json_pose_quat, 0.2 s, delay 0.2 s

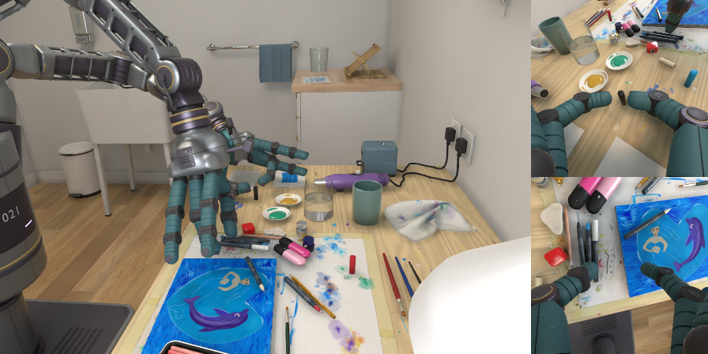R 760 -107 59, 24 -23 -94, -10 -97 21, 78, tips 0 -54 232, 37 164 206, 0 52 234, -37 164 206. L 791 194 37, 51 -74 -43, -85 -48 -19, 25, tips 0 28 208, 37 -164 207, 0 -25 211, -37 -164 207. Camera 971 -869 514, -13 91 -38, 99 12 -4
{"right": {"position": [0.760, -0.107, 0.059], "rotation": [0.112, 0.985, -0.038, 0.125], "gripper": 0.078, "thumb": [0.000, -0.054, 0.232], "index": [0.037, 0.164, 0.206], "middle": [0.000, 0.052, 0.234], "ring": [-0.037, 0.164, 0.206]}, "left": {"position": [0.791, 0.194, 0.037], "rotation": [0.199, 0.703, -0.467, 0.498], "gripper": 0.025, "thumb": [0.000, 0.028, 0.208], "index": [0.037, -0.164, 0.207], "middle": [0.000, -0.025, 0.211], "ring": [-0.037, -0.164, 0.207]}}

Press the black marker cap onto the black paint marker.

{"right": {"position": [0.767, -0.116, 0.043], "rotation": [0.113, 0.984, -0.040, 0.130], "gripper": 0.079, "thumb": [0.000, -0.055, 0.232]}, "left": {"position": [0.793, 0.191, 0.029], "rotation": [0.196, 0.705, -0.466, 0.497], "gripper": 0.011, "thumb": [0.000, 0.022, 0.208], "index": [0.037, -0.163, 0.207], "middle": [0.000, -0.016, 0.211], "ring": [-0.037, -0.163, 0.207]}}
